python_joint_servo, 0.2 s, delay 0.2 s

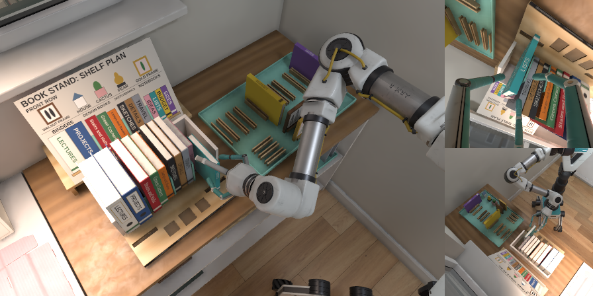R joints 82 54 -116 131 20 -100 38, 566 -314 178, 61 -49 -62, 64 77 2, 72, tips 0 -43 199, 36 21 199, -37 21 200. Torso joints 404. Base. Camera 456 120 1007, 9 -51 -85, -99 -17 0
arm.servo_j([1.424, 0.945, -2.029, 2.281, 0.344, -1.743, 0.662])
arm.gripper.move(0.072)
arm.move_thumb(0.000, -0.043, 0.199)
arm.move_index(0.036, 0.021, 0.199)
arm.move_middle(-0.037, 0.021, 0.200)
torso.move(0.404)
base.move(0.000, 0.000, 0.000)

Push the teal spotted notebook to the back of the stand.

arm.servo_j([1.322, 0.875, -2.041, 2.323, 0.292, -1.852, 0.807])
arm.move_index(0.037, 0.021, 0.199)
arm.move_middle(-0.037, 0.022, 0.199)
